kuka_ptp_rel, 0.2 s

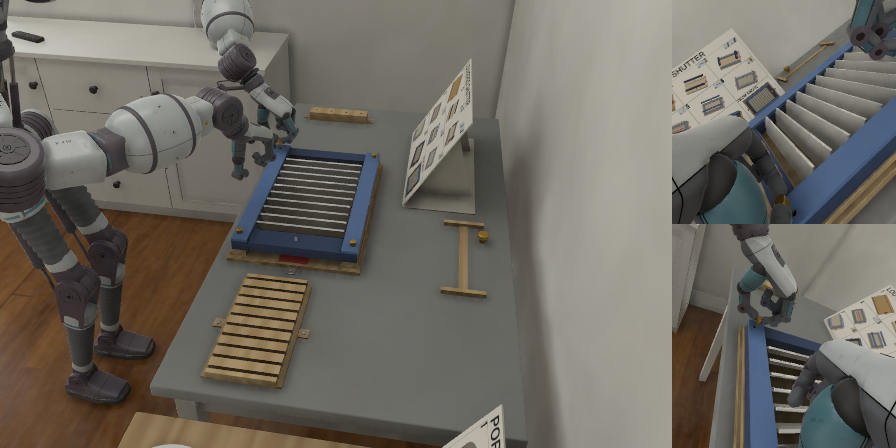R joints 68 44 -76 105 68 -51 -3, 623 -46 923, 0 -1 -100, 47 88 -1, 29, tips 24 24 134, 24 93 136, 9 55 93. L joints 91 55 -117 114 19 -44 85, 627 201 875, 10 -3 -99, -97 22 -10, 1, tips 23 -42 133, 27 -71 135, 9 -56 79. Torso joints 555. Base. Camera 1044 -1325 1736, -13 80 -59, 99 17 0

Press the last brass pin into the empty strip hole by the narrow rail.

R: PTP_REL {A1 -0.01, A2 0.01, A3 0.00, A4 -0.03, A5 0.04, A6 0.03, A7 -0.05}
R: GRIP(29.5)
L: GRIP(0.2)
